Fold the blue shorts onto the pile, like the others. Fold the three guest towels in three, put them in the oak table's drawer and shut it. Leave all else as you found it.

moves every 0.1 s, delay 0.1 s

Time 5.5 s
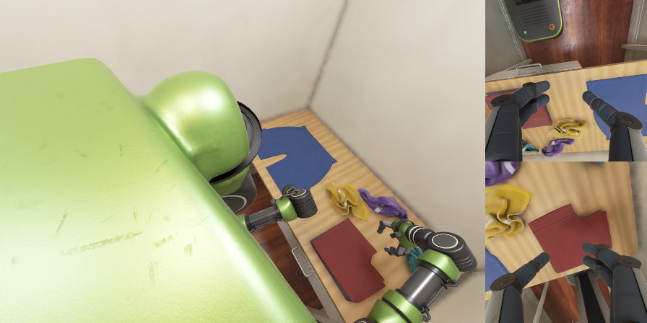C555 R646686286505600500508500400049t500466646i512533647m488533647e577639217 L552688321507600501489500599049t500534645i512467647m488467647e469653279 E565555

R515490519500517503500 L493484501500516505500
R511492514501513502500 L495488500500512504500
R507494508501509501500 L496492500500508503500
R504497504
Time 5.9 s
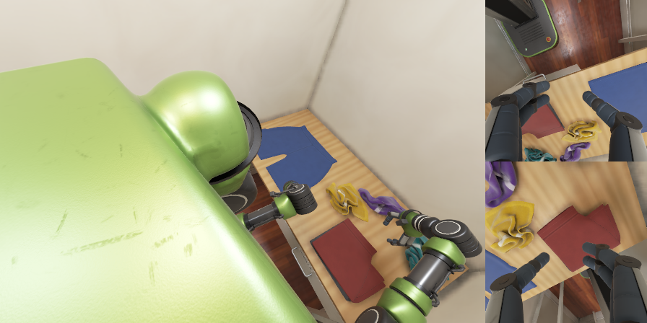C555 R650684292501600500491500400049t500466646i512533647m488533647e581635221 L550684321501600500505500600049t500534645i512467647m488467647e469653279 E565555

R501498501500502500500
L499498499500501500500
L499499499
hold
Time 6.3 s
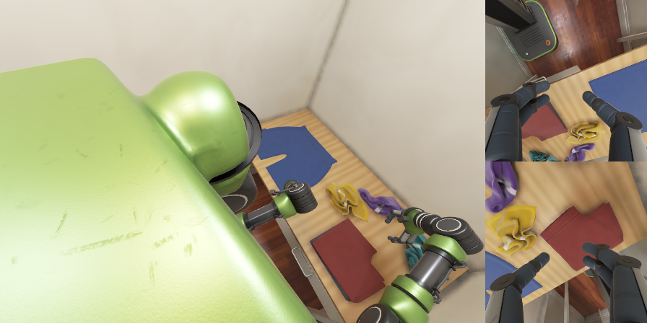C555 R651683293500600500487500401049t500466646i512533647m488533647e582634222 L549683321500600500509500600049t500534645i512467647m488467647e469653279 E565555

hold
hold
hold
R499499498 L499499498
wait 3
E498500
E485502
E461505
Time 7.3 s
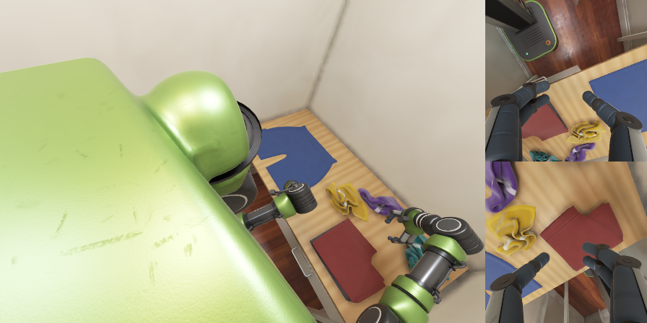C555 R651683294500600500488500401049t500466646i512533647m488533647e581634222 L549683321500600500509500600049t500534645i512467647m488467647e468653278 E565555

E428509
E396512
E370515
E352517
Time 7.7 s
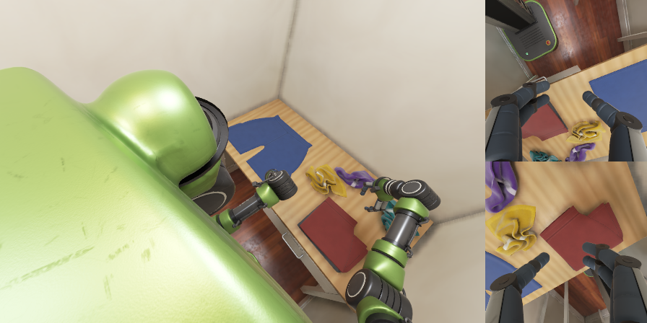C557 R625682336500600500518500402049t500466646i512533647m488533647e580633247 L519682332500600500478500598049t500534645i512467647m488467647e456652267 E547557

E343518
E345518
E358517
E381514
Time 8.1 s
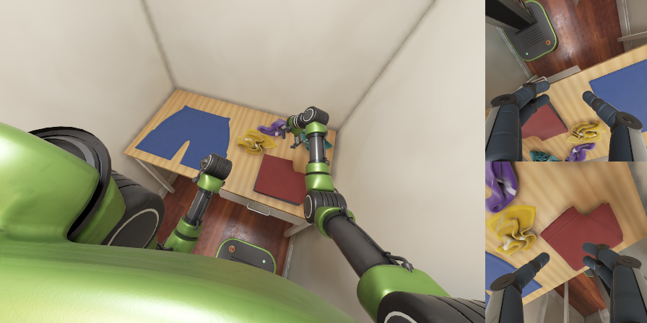C561 R549681388500600500568500427049t500466646i512533647m488533647e559632288 L462681327500600500429500571049t500534645i512467647m488467647e443651238 E515561

E412511
E447506
hold
hold
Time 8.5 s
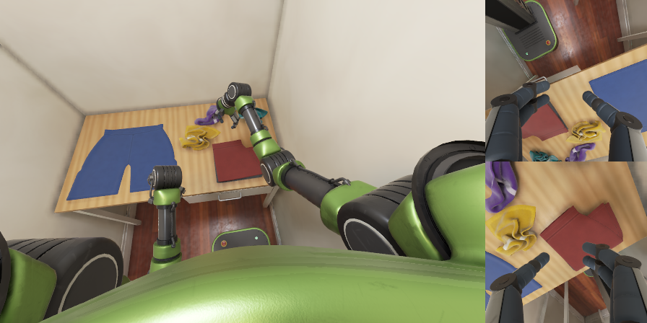C564 R477680394500600500593500464049t500466646i512533647m488533647e529631309 L425680301500600500406500533049t500534645i512467647m488467647e446650213 E489564

hold
hold
hold
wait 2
B505504502
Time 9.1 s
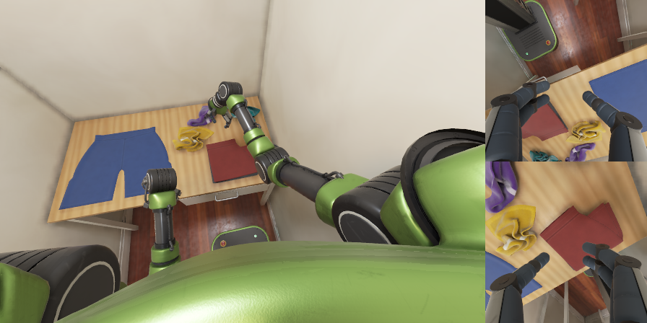C564 R474680393500600500594500466049t500466646i512533647m488533647e527631309 L424680300500600500405500531049t500534645i512467647m488467647e447650212 E488564

B513511505
B523520509
R496501502 B532528512
L494502502 B540535515
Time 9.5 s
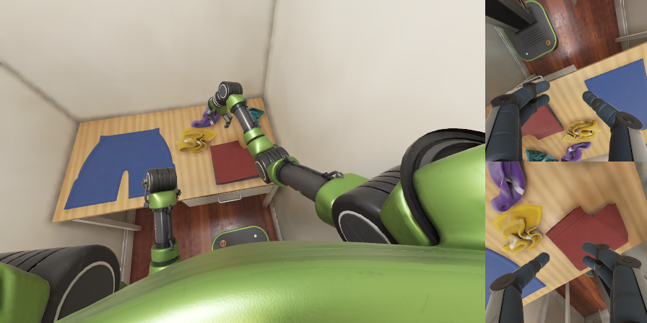C563 R472679394499600501594501466049t500466646i512533647m488533647e527631310 L422679301500600500405500531049t500534645i512467647m488467647e446650213 E488564

B545539516
L498501500500500500500 B548542518
B550544519
B550544519
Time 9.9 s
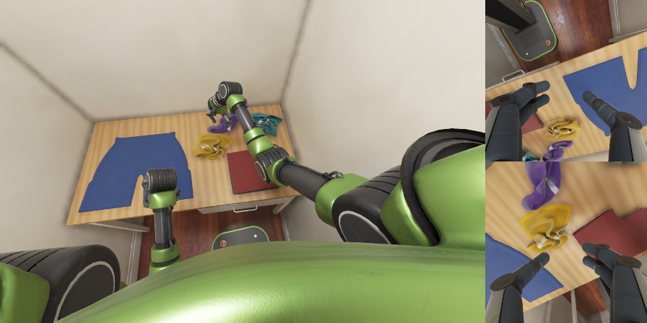C564 R474680393500600500594500466049t500466646i512533647m488533647e528631309 L424680300500600500405500531049t500534645i512467647m488467647e447650211 E488564

B547542518
B543538517
B537533515
B530526511
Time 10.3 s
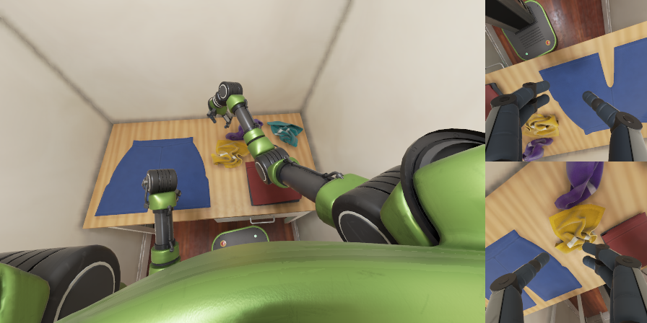C564 R474680393501600500594500466049t500466646i512533647m488533647e529631308 L424680299500600500405500531049t500534645i512467647m488467647e448650210 E488564

L503498498 B522519508
B513511505
B505505503
B503508504
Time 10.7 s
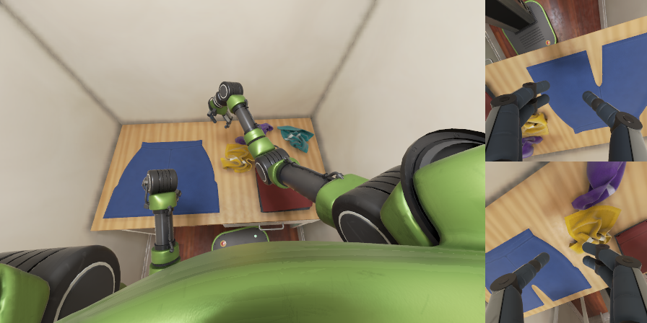C564 R475680392500600500594500466049t500466646i512533647m488533647e529632307 L425680299500600500405500531049t500534645i512467647m488467647e448650210 E488564

B505517509
B510529515
B514538521
B517547525
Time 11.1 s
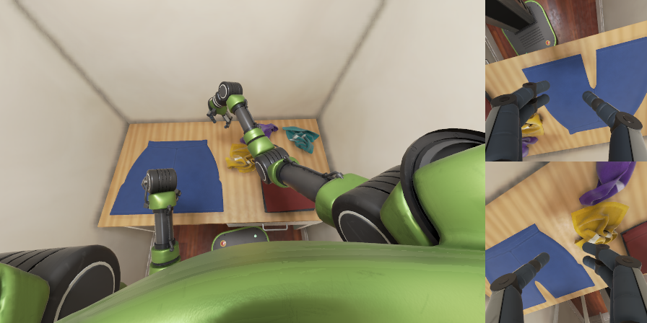C564 R472679394499600500594501466049t500466646i512533647m488533647e523631311 L421679300499600500405499531049t500534645i512467647m488467647e443650213 E488564

B519554529
B520559531
B520561533
B520562534
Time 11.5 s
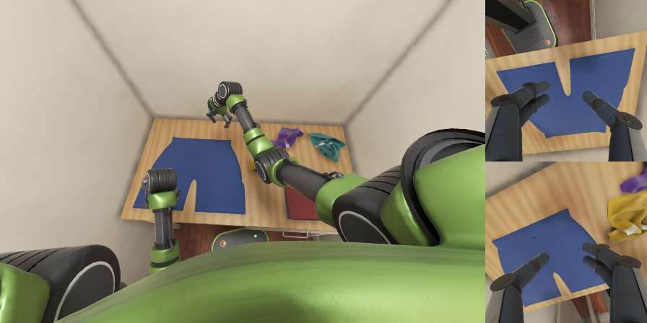C564 R474680393500600500594500466049t500466646i512533647m488533647e528631308 L424680299500600500405500531049t500534645i512467647m488467647e447650211 E488564

B521562534
B520561533
B519557531
B518552528
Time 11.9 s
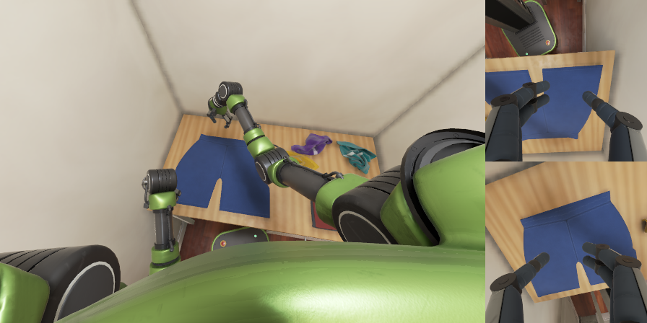C564 R474680393500600500594500466049t500466646i512533647m488533647e532631308 L424680300500600500405500531049t500534645i512467647m488467647e450650212 E488564

B516544524
B512536520
B509526515
B506516509
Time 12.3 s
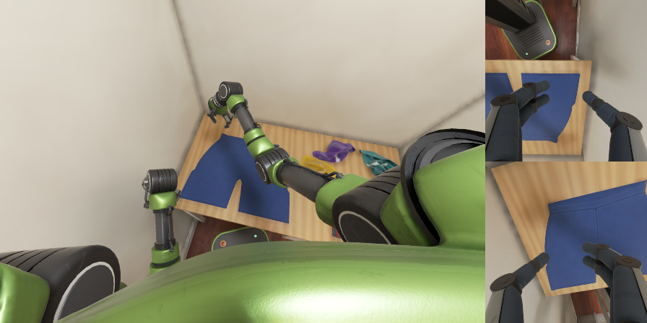C564 R475680393501600500594499466049t500466646i512533647m488533647e530632308 L425680299500600500405500531049t500534645i512467647m488467647e449650211 E488564

hold
hold
hold
hold
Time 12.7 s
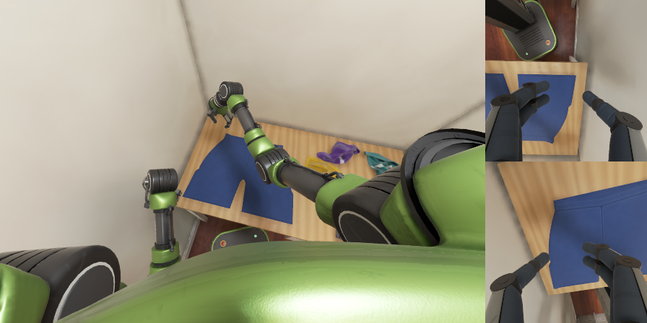C564 R474680393500600500594500466049t500466646i512533647m488533647e527631309 L424680300500600500405500531049t500534645i512467647m488467647e446650212 E488564

hold
hold
hold
hold
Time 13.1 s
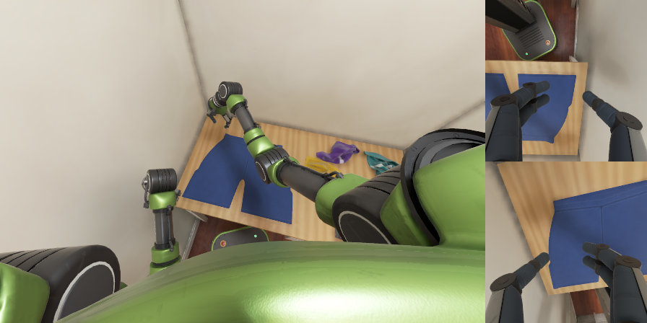C564 R474680393500600500594500466049t500466646i512533647m488533647e528631309 L424680300500600500405500531049t500534645i512467647m488467647e447650212 E488564

hold
hold
hold
R501503499e500503501 L501503499e500504502
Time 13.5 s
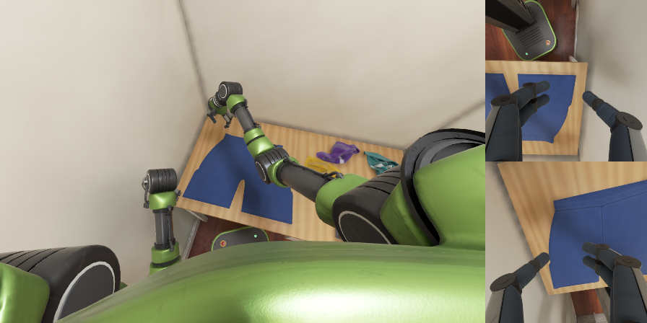C564 R473680393500600500594500466049t500466646i512533647m488533647e527631309 L423680300500600500405500531049t500534645i512467647m488467647e447650212 E488564

R500509499e500508501 L500509499e500510502
R500517499e499516501 L500517499e500518502
R500524499e500522501 L500524499e500524501
R501531499e500526501 L501531499e500527500
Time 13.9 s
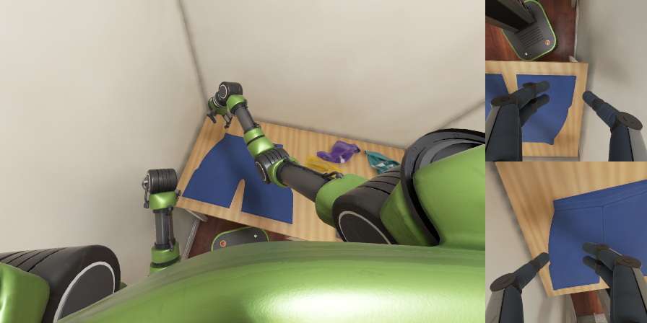C564 R474680393500600500594500466049t500466646i512533647m488533647e528631309 L423680300500600500405500531049t500534645i512467647m488467647e447650212 E488564

R501532499e500528501 L501533499e500528500
R501531499e500528501 L501531499e500529500
R501530499e500528501 L501530499e500529501
R500527499e500528501 L500528499e500529501
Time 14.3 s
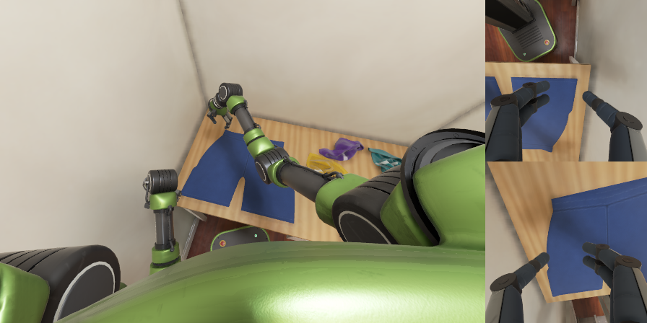C564 R474682393500600500594500466049t500466646i512533647m488533647e527631309 L423682300500600500405500531049t500534645i512467647m488467647e447650211 E488564

R500527499e500528501 L500528499e500529501
R500527499e500528501 L500528499e500529502
R501528499e500528501 L501528499e500529502
R501527499e500528501 L501527499e500529502
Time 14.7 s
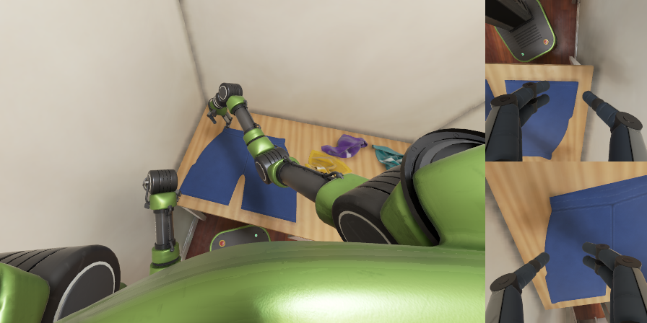C564 R473681393500600500594500466049t500466646i512533647m488533647e527631309 L423682300500600500405500531049t500534645i512467647m488467647e447650211 E488564

R501528499e500528501 L501528499e500529501
R501528499e500528501 L501528499e500529501
R501528499e500528501 L501529499e500529501
R501528499e500528501 L501528499e500529502
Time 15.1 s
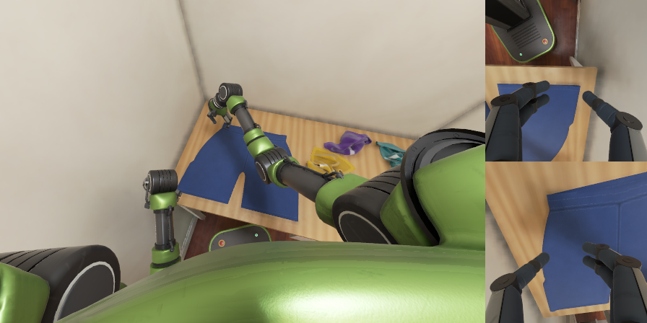C564 R474682393500600500594500466049t500466646i512533647m488533647e527631309 L423682300500600500405500531049t500534645i512467647m488467647e447650211 E488564

R501526499e500528501 L500526499e500529502
R500522499e499527501 L500522499e500529504
R500515499e499521501 L500515500e500524504
hold
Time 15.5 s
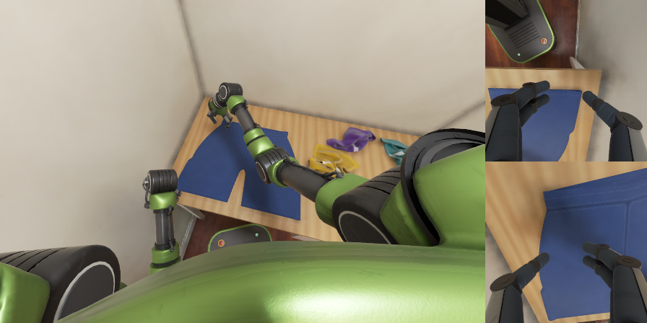C564 R474680393500600500594500466049t500466646i512533647m488533647e527631309 L423680300500600500405500531049t500534645i512467647m488467647e447650212 E488564

L501503499
hold
hold
B502498500
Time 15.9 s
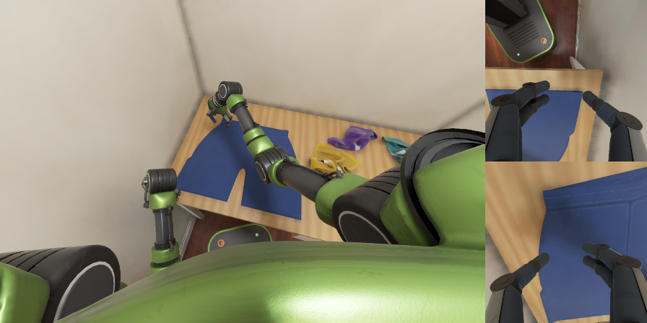C564 R473680393500600500594500466049t500466646i512533647m488533647e527631309 L423680300500600500405500531049t500534645i512467647m488467647e447650212 E488564

B511492500
B523483500
L502500503 B531476500
B531476500
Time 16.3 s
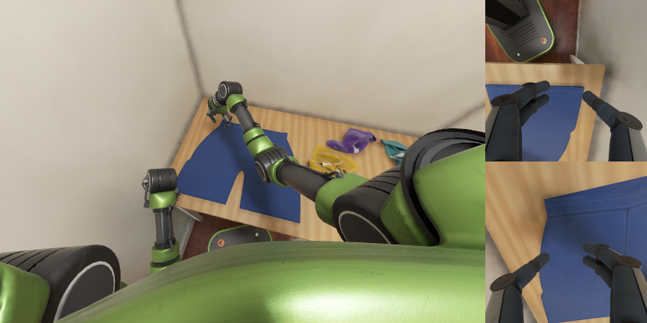C563 R474679395500600501594500466049t500466646i512533647m488533647e529631312 L424680301500600500405500531049t500534645i512467647m488467647e448650214 E488564

B523483500
hold
hold
hold
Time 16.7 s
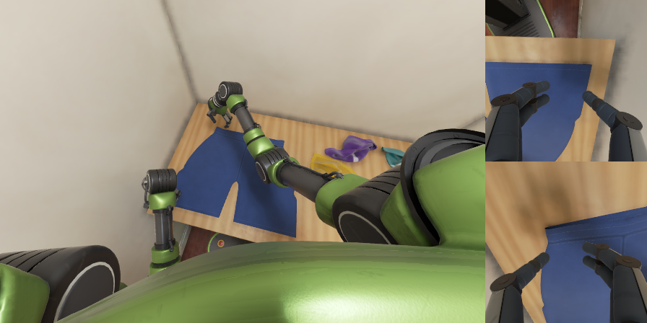C564 R473680391500600500594500466049t500466646i512533647m488533647e526631306 L423680298500600499405500531049t500534645i512467647m488467647e445649208 E488564

hold
hold
hold
hold
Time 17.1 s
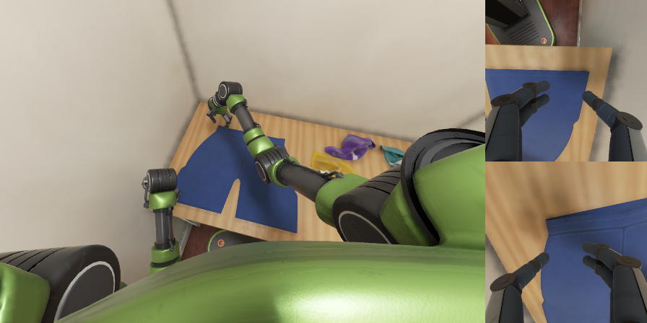C564 R474680394500600500594500466049t500466646i512533647m488533647e528631310 L424680300500600500405500531049t500534645i512467647m488467647e447650213 E488564

hold
hold
hold
hold
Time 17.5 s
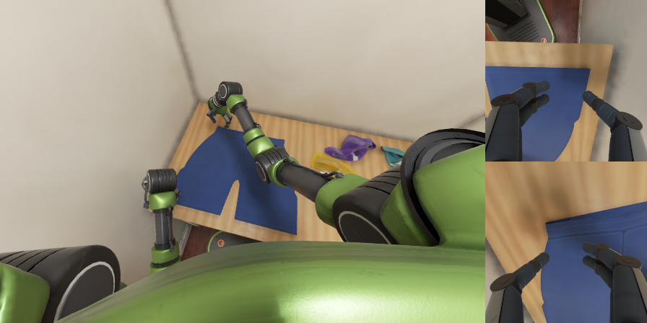C564 R473680393500600500594500466049t500466646i512533647m488533647e527631309 L423680299500600500405500531049t500534645i512467647m488467647e447650212 E488564

hold
hold
R500501500t500502500i500498500m500498500 L500501501t500499500i500502500m500502500
R499502500t500504499i500497499m500497499 L498502501t500497500i500503500m500503500
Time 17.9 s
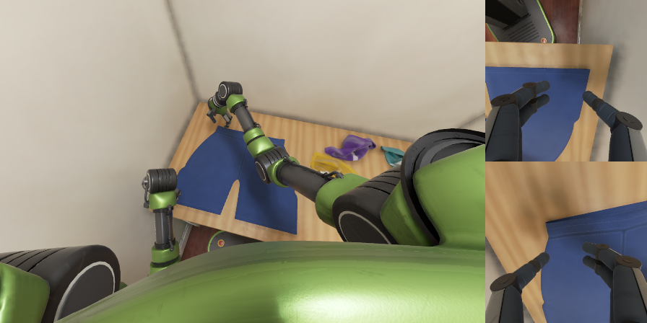C564 R473680393500600500594500466049t500466646i512533647m488533647e527631309 L423680300500600500405500531049t500534645i512467647m488467647e447650212 E488564

R498505502t500514497i500490498m500490498 L495506502t500487497i500510498m500510498
R497509504t500504499i500497499m500497499 L492509505t500497499i500503499m500503499
R495514506500499500500t500512497i500490498m500490498 L490514508t500487497i500511498m500511498
R494519507t500495501i500503501m500503501 L488518510t500504502i500497501m500497501
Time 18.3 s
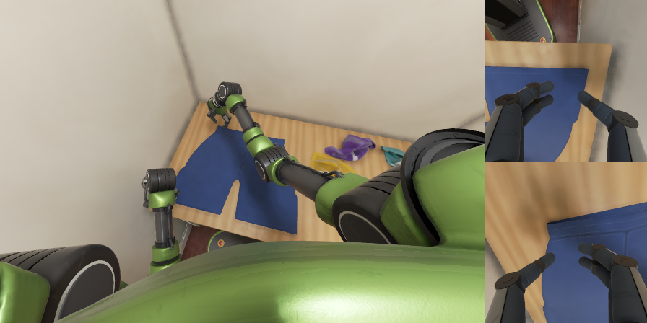C564 R472683395500600500594500466033t500475644i512526645m488526645e527630311 L421683302500600500405500531034t500525644i512474645m488474645e447650214 E488564

R494522508t500494502 L488522509
R495523507500499500500 L489523508
R496524504t500497501 L491524506
R497524503500499501500 L494524504i500499500m500499500
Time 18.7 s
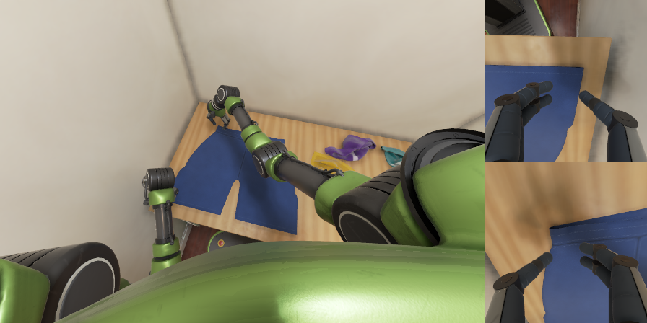C564 R471689397500600500594499467041t500470645i512528646m488528646e525627313 L418689304500600500405500531041t500529646i512472646m488472646e448650215 E488564

R499525501 L497525502
R500525500 L499525501
R501522500501499500500 L500523500
R501519499 L500520499
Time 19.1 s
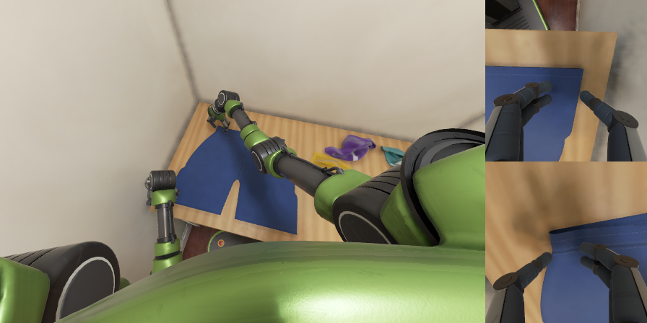C564 R470698398500600500595500467042t500470645i512529646m488529646e524624316 L417698305500600500405500531041t500530646i512471647m488471647e448650215 E488564

R501514499 L500515499
R500510499500500500500 L500510499
hold
L501502499
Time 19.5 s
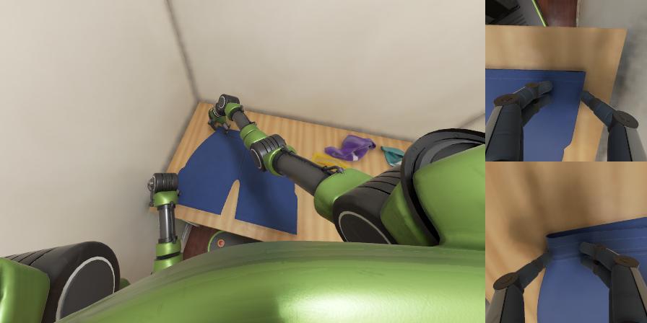C564 R470702398500600500595500468042t500470645i512529646m488529646e523623317 L416702305500600500405500531041t500530646i512471647m488471647e448650215 E488564

hold
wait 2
R501500498 L500500499
R501501498 L500501499
R501502499 L500502499
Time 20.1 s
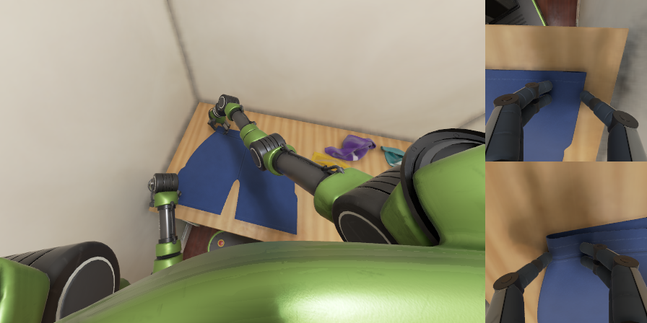C564 R470702398500600500595500468042t500470645i512529646m488529646e523623317 L416702305500600500405500531041t500530646i512471647m488471647e448650214 E488564

R501502499 L501502499
L501502499
hold
hold
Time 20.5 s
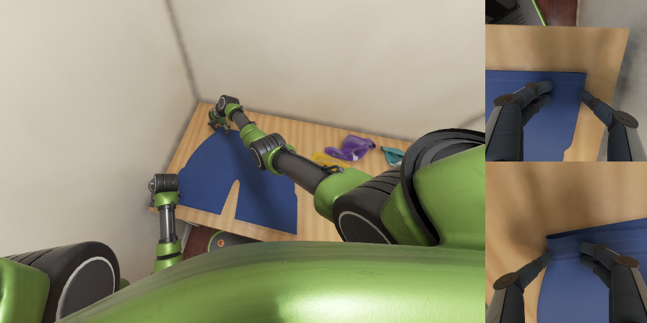C564 R470703398500600500595500468042t500470645i512529646m488529646e523622318 L417703305500600500405500531041t500530646i512471647m488471647e448650214 E488564

hold
R501500499
R501501499 L500501500
hold
R501502499i500500501 L501502500
L501501499
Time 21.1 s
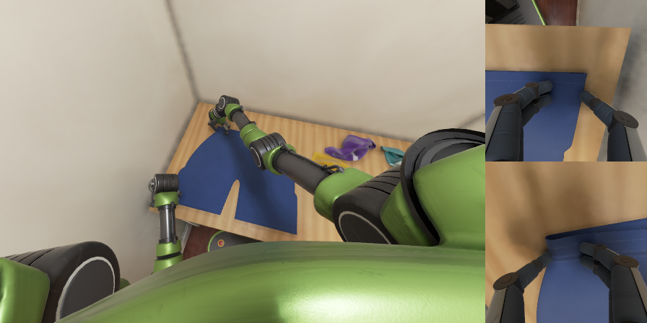C564 R470703398500600500595500468041t500470645i512529646m488529646e523622318 L416703305500600500405500531042t500530646i512471646m488471646e448650215 E488564

hold
Rm500500501
hold
hold
Ri500501500
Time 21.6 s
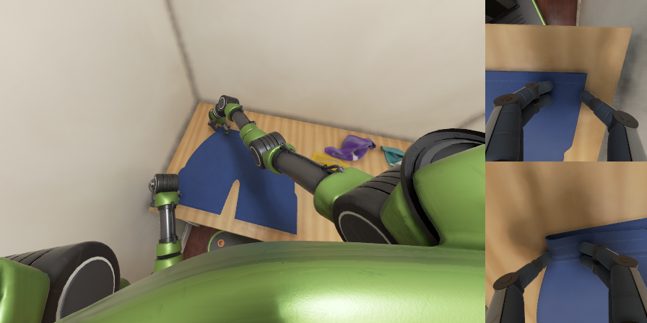C564 R470703398500600500595500468041t500470645i512529647m488529647e523622318 L416704305500600500405500531041t500530646i512471646m488471646e448650215 E488564

Rt500505500i500495500m500495500 Lt500494500i500504501m500504501
hold
Rt500505500m500494500 Lt500494500i500505500m500505500
Rt500505500i500495500m500494500 Lt500494500i500506500m500506500
Rt500505500i500495500m500494500 Lt500494500i500506500m500506500
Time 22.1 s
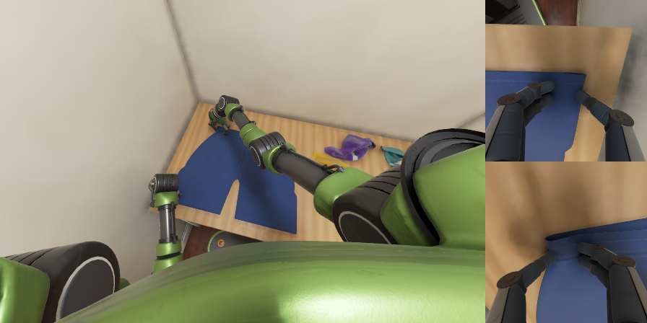C564 R470703398500600500595500468032t500476645i512525647m488525647e522622319 L416703305500600500405500531030t500523646i512475647m488475647e448650215 E488564

Rt500505500i500495500m500494500 Lt500494500i500506500m500505500
Rt500505500i500495500m500494500 Lt500494500i500506500m500506500
Rt500505500i500495500m500494500 Lt500494500i500506500m500506500
Rt500505500i500495500m500494500 Lt500494500i500506500m500506500
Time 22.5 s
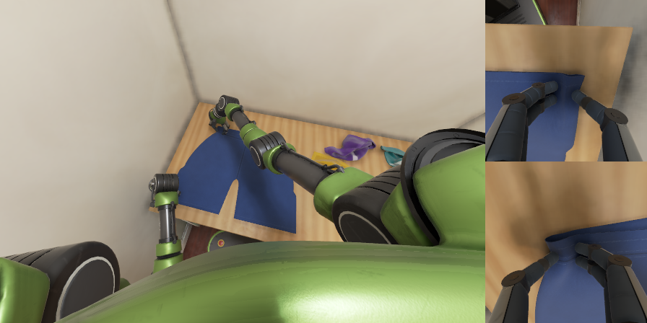C564 R470703398500600500595500468022t500481646i512521647m488520647e522622319 L416703305500600500405500531018t500516646i512481647m488480647e448650215 E488564

Rt500505500i500495500m500494500 Lt500494500i500506500m500506500
Rt500506500i500495500m500494500 Lt500494500i500506500m500506500
Rt500506500i500495500m500494500 Lt500494500i500506500m500506500
Rt500506500i500495500m500493500 Lt500494499i500507499m500506499
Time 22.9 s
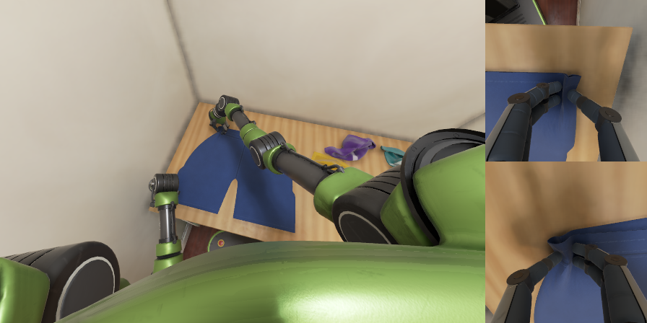C564 R470703398500600500595500468011t500487646i512516647m488515647e522622319 L416703306500600500405500531006t500509646i512486647m488486647e448650215 E488564

Rt500506499i500495500m500493499 Lt500493499i500507499m500507499
Rt500506499i500495500m500493499 Lt500494499i500507499m500507499
Rt500506499i500494500m500498499 Lt500498499i500506499
Rt500501499 Li500502499m500507499
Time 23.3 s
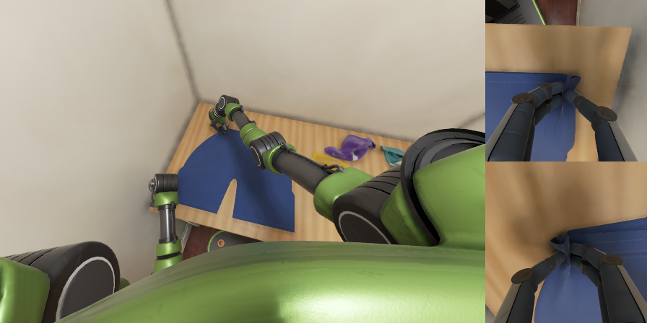C564 R470703398500600500595500468005t500490646i512513647m488512648e523622319 L416703306500600500405500531001t500507647i512489648m488489647e448650215 E488564

Rt500507497i500494498m500493498 Lt500486494i500510496m500510496
Rt500518490i500485493m500484493 Lt500475486i500518491m500517491
Rt500528484i500478489m500476489 Lt500468479i500525487m500524487
Rt500530481i500476487m500475487 Lm500523487
Ri500476488m500476488 Li500523488
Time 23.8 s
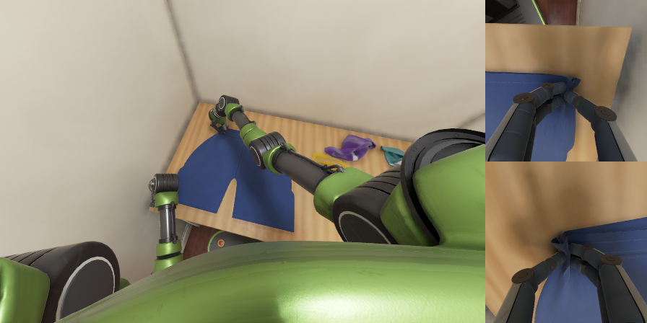C564 R470703398500600500595500468001t500492645i512511646m488510646e523622318 L416703306500600500405500531000t500504645i512492646m488491646e448650215 E488564

Rt500529482 Lm500523488
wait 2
R501499498 L500499499
R501497498 L501496499
R501492498 L502490499
R502486499 L503484498
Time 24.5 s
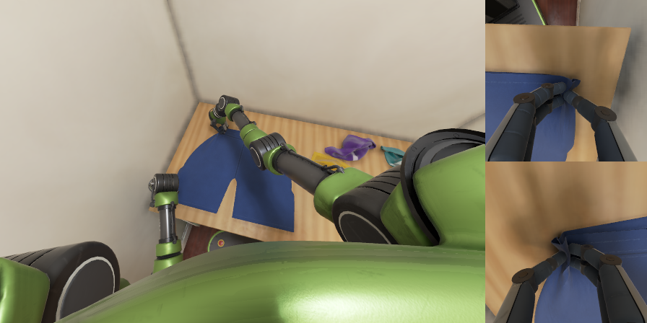C564 R470703398500600500595500468001t500492645i512511646m488510646e523623317 L417702305500600500405500531000t500504645i512492646m488491646e448650214 E488564

R503479498 L505477498
R505475498501500501500 L507471497501500500500
R507473497502500502500 L510468497502500501500
R508474497503500503500 L512467496503500502500
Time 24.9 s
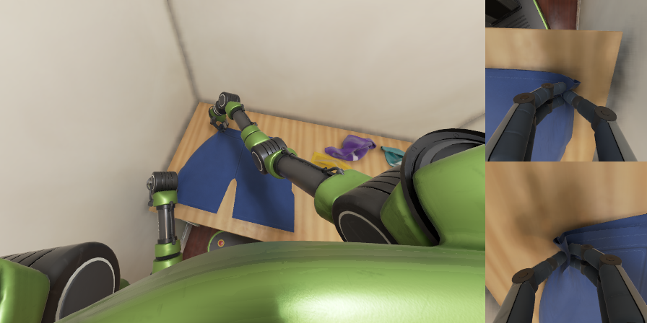C564 R471696397499600501595501468001t500492645i512511646m488510646e525626314 L418694305500600501405500531000t500504645i512492646m488491646e448650214 E488564

R509475497503500503500 L514468496504501502500
R510476497503500504500 L516468496504501502500
R512477497503500504500 L517468496504501502500
R513477497503500504500 L519469496504501503500
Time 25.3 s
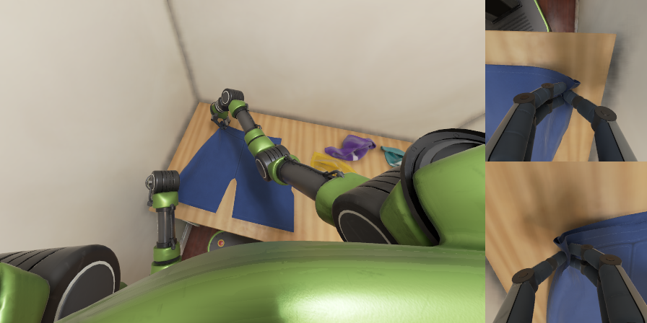C564 R473689397496600504595505468001t500492645i512511646m488510646e528630311 L422686304498600505405496532000t500504645i512492646m488491646e447650212 E488564

R514479496503500504500 L521470495504501503500
R514481496503500503500 L523471495505502502500
R514484496503500503500 L522475496504502502500
R513487496503500503500 L520479496503501501500
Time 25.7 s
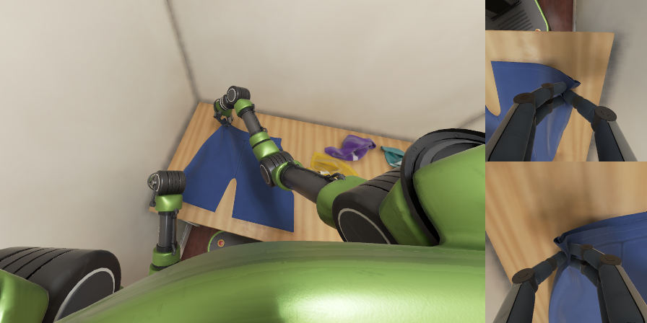C564 R478683396492599507594510468001t500492645i512511646m488510646e532635306 L429675303495599510406491533000t500504645i512492646m488491646e443649210 E488564

R510490497 L515485497502500501500
R507494498 L511490498
L506494499501500500500
R502498499
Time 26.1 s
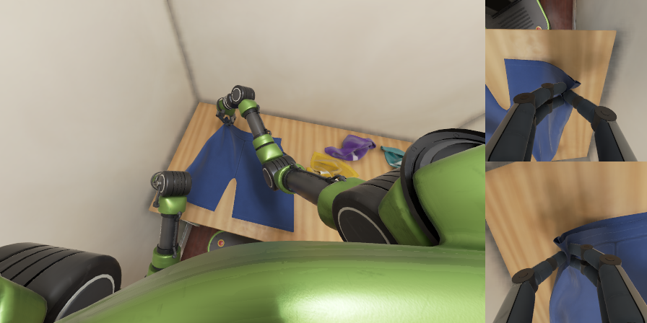C564 R480680395490599509594513468001t500492645i512511646m488510646e534636305 L433671302494599512406490533000t500504645i512492646m488491646e441649210 E488564

hold
hold
hold
B499497500
B495488500
